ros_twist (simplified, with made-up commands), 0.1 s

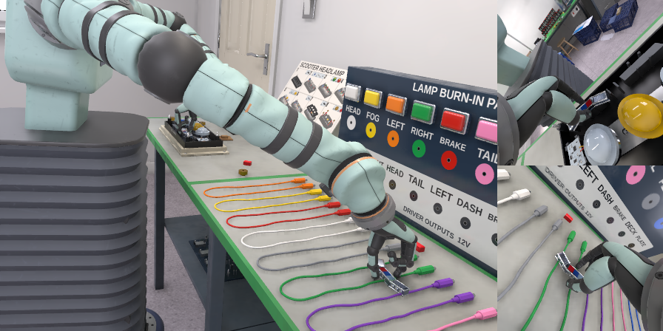R 603 -482 14, 0 0 -100, 100 6 0, 15, tips 13 20 104, 13 58 105, 5 36 63. L 279 269 49, -2 1 -100, 97 24 -1, 4, tips 12 -27 104, 13 -50 105, 5 -37 53. Base. Camera 263 -1046 381, 16 94 -31, 99 -15 7

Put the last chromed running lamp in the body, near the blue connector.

right_twist: {linear: {x: 0.000, y: 0.000, z: 0.000}, angular: {x: 0.00, y: 0.00, z: 0.00}}
right_gripper: {position: 0.001}
right_thumb: {thumb_x: 0.000, thumb_y: -0.016, thumb_z: -0.004}
right_index: {index_x: 0.000, index_y: 0.012, index_z: -0.004}
right_middle: {middle_x: 0.000, middle_y: 0.000, middle_z: 0.000}
left_twist: {linear: {x: 0.000, y: 0.000, z: 0.000}, angular: {x: 0.00, y: 0.00, z: 0.00}}
left_gripper: {position: 0.005}
left_thumb: {thumb_x: 0.000, thumb_y: 0.000, thumb_z: 0.000}
left_index: {index_x: -0.001, index_y: -0.014, index_z: 0.002}
left_middle: {middle_x: 0.000, middle_y: 0.000, middle_z: 0.000}
cmd_vel: {linear: {x: 0.000, y: 0.000}, angular: {z: 0.00}}
